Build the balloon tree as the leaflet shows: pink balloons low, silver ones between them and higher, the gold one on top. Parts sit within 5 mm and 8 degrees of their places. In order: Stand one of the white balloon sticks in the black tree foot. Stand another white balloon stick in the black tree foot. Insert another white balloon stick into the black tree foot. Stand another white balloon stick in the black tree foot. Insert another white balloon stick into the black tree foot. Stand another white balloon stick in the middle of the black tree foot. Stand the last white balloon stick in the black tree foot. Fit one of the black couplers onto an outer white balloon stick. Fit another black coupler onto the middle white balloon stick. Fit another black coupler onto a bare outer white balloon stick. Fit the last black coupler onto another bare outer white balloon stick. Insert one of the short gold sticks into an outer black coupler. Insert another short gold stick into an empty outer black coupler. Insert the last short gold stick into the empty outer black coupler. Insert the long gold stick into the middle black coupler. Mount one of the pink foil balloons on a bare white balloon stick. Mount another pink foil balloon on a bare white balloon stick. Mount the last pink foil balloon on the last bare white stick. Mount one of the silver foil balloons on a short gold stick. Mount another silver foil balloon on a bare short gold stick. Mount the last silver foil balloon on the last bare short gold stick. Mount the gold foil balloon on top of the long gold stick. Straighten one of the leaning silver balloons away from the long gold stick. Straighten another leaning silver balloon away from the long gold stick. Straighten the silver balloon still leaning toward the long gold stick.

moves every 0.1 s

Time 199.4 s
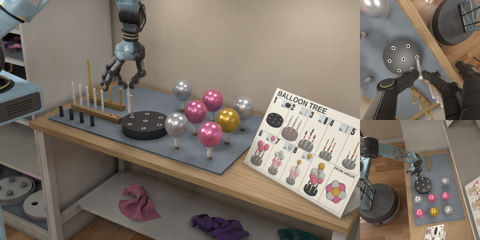C526 R448674690491599497406490468003t500486675i530594676m500513677r470594676e439520615

R499526500
R499526499
R500523499
R500517499
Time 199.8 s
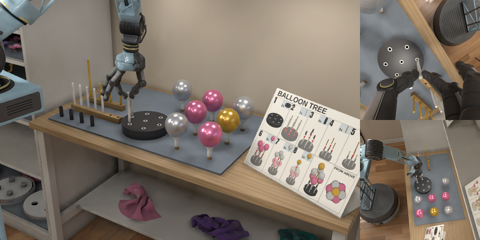C526 R448685690490599496406490468003t500486675i530594676m500513677r470594676e443526619

R500511500
R500507500
R500507500
hold
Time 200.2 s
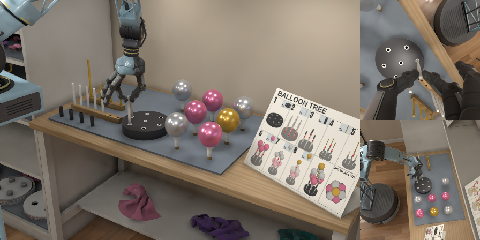C526 R447688690491599496406490468003t500486675i530594676m500513677r470594676e444528621

hold
hold
hold
R500505500
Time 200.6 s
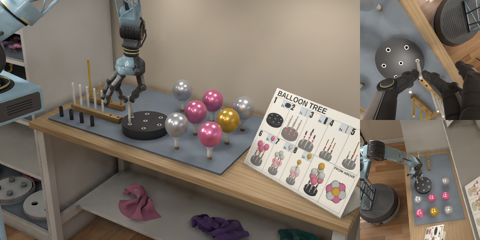C526 R448688690491600497406490468003t500486675i530594676m500513677r470594676e444528621

R500510500
R500513500
R500512500
R499510500
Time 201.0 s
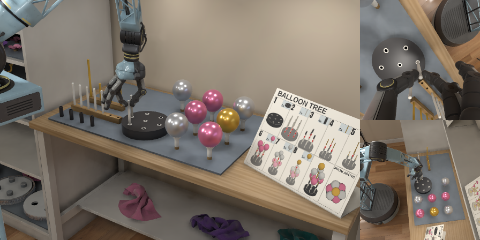C526 R447693690491599496406490468003t500486675i530594676m500513677r470594676e446531624

R500506500
R500503500
hold
hold
Rt500515493m500476488
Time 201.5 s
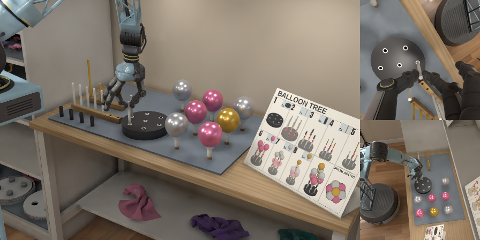C526 R447694690491600497406490468003t500486675i530594676m500513677r470594676e446532624

Rt500505498m500491497
Rt500499500m500500501
Rm500501500
Rt500499500
Rt500499500m500500499
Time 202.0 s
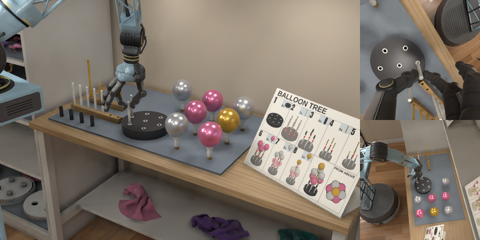C526 R447695690491600497406490468008t500484675i530594676m500515678r470594676e446532625

Rt500497500i500502499m500502499r500502499
Rt500492500i500511495m500507500r500511495
Rt500487500i500520489m500511500r500520489
Rt500487500m500511500
Ri500516490m500508500r500516490
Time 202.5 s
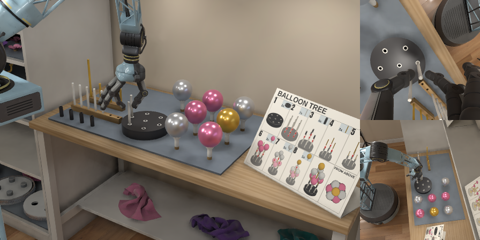C526 R447694690491600497406490468023t500476675i530608669m500523678r470608669e446532625

Ri500512491r500512491
Ri500509493r500509493
Ri500505496r500505496
R500498500
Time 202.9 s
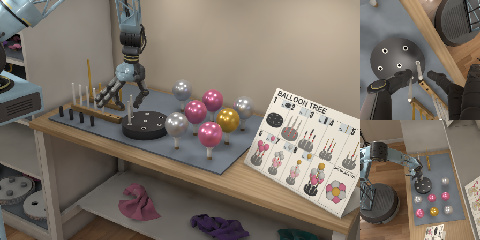C526 R447694690491600497406490468036t500469675i530621660m500529678r470621660e446532625

R500492500
R500483500
R496473504i500501499r500501499
R490468510
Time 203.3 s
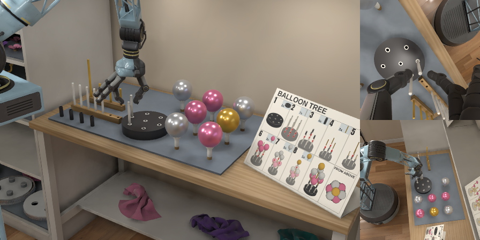C526 R447690690491600497406490468036t500469675i530624657m500529678r470624657e444528622

R480471523
R470479533
R465489540
R463496541500500501500
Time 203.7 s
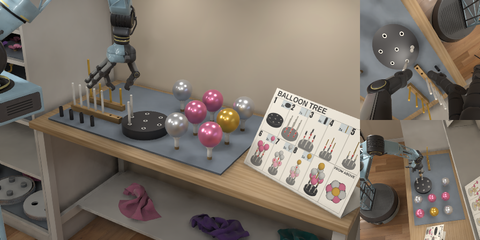C526 R438679700491600497406490468036t500469675i530625657m500529678r470625657e437524627

R463502540
R465506539
R468509536
R472511531
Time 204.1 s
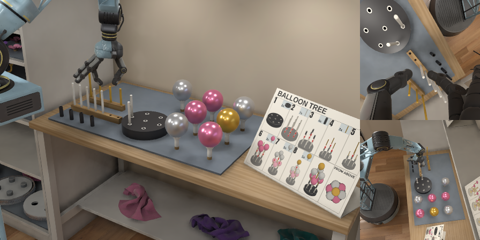C526 R421681718490599496406489468036t500469675i530625657m500529678r470625657e432528640

R479511522
R486511515
R493511507500500500500
R498510503
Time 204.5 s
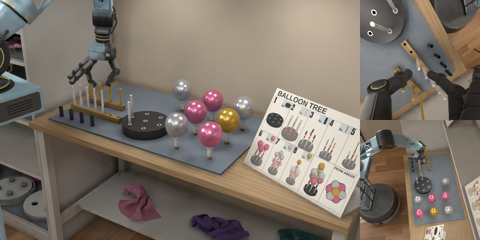C526 R414686725490599496406489468036t500469675i530625657m500529678r470625657e430533648

hold
hold
hold
R500500500
